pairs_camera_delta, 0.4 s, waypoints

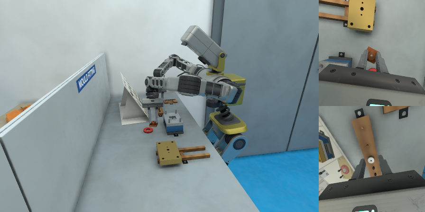R -3 -40 1399, 2 92 38, 99 -7 11, 39. L -32 80 989, 4 100 -3, -100 4 -2, 23. Base. Camera 568, -3 -92 -38

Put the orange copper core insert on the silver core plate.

R: position x=+0 y=+0 z=+0 rotation rx=+0.1 ry=+0.0 rz=+0.0 | L: position x=+93 y=-61 z=+98 rotation rx=-0.1 ry=-15.4 rz=-6.6 grip=-23 | base forward=+0 left=+0 turn_left=+0.0
